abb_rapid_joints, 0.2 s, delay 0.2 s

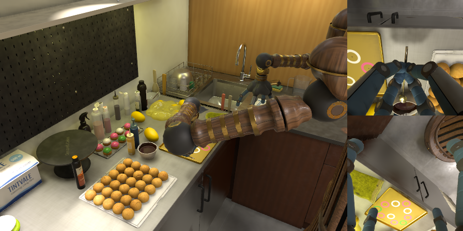R joints 88 69 -103 138 66 -98 -37, 426 -360 230, 0 0 -100, 4 100 0, 195, tips 0 -110 179, 109 0 179, 0 109 179, -109 0 179. L joints 32 71 -106 100 64 -77 31, 638 57 109, 8 0 -100, -74 67 -5, 0, tips 0 8 178, 8 1 178, -1 -10 179, -9 -2 179. Torso joints 519. Base. Camera 69 1095 1035, 45 -73 -51, -85 -53 0
T_ROB_R: MoveAbsJ [88.4,68.6,-102.8,138.3,66.4,-97.6,-36.9], vmax, fine, tool0;
T_ROB_R: g_MoveTo 195.4;
T_ROB_R: Set_thumb [0.0,-109.6,178.9];
T_ROB_R: Set_index [109.4,0.0,179.0];
T_ROB_R: Set_middle [0.0,109.4,179.0];
T_ROB_R: Set_ring [-109.4,0.0,179.0];
T_ROB_L: MoveAbsJ [32.0,71.0,-105.8,99.9,63.5,-77.4,31.4], vmax, fine, tool0;
T_ROB_L: g_MoveTo 0.0;
T_ROB_L: Set_thumb [0.0,7.7,178.0];
T_ROB_L: Set_index [8.0,0.8,178.4];
T_ROB_L: Set_middle [-0.9,-10.1,179.1];
T_ROB_L: Set_ring [-9.4,-2.2,179.3];
Set_torso [519.4];
Set_base [0.0,0.0,0.0];

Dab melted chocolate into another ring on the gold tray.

T_ROB_R: MoveAbsJ [88.2,68.6,-102.7,138.2,66.4,-97.7,-36.7], vmax, fine, tool0;
T_ROB_L: MoveAbsJ [32.0,70.9,-105.9,99.7,63.6,-77.3,31.2], vmax, fine, tool0;
T_ROB_L: Set_thumb [0.0,-9.2,167.1];
T_ROB_L: Set_index [-17.8,-0.2,160.5];
T_ROB_L: Set_middle [0.1,16.9,160.2];
T_ROB_L: Set_ring [18.5,-0.2,159.4];
Set_base [12.6,14.4,-4.2];
